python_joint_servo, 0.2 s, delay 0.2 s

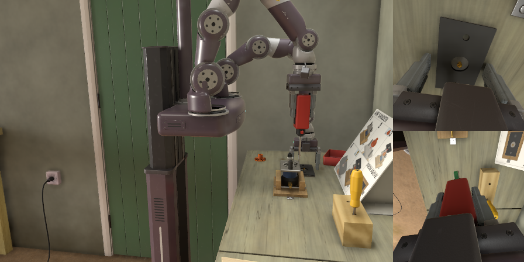R joints -11 7 11 123 0 39 -89, 351 -130 321, -2 0 -100, 99 17 -2, 46. L joints 10 55 28 96 -13 2 -85, 389 246 24, 0 1 -100, -100 -2 0, 94. Torso joints 816. Base. Camera 289 -1278 518, -23 95 -22, 97 23 -3
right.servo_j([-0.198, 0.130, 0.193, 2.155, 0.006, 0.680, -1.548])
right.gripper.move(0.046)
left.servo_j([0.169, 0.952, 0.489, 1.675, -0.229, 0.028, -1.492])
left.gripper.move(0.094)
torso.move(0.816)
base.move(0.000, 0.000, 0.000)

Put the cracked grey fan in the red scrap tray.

right.servo_j([-0.198, 0.067, 0.321, 2.089, 0.006, 0.680, -1.548])
right.gripper.move(0.036)
left.servo_j([0.164, 0.928, 0.136, 2.023, -0.095, 0.057, -1.622])
left.gripper.move(0.054)
torso.move(0.822)
